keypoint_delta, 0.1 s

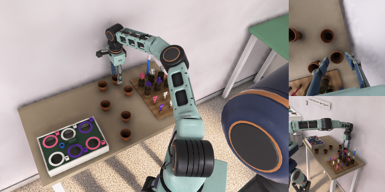R -81 958 923, 0 100 1, -49 0 87, 65. Base. Camera 1018, 6 77 64, 100 -7 0

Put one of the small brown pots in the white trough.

R500503500 B500500500
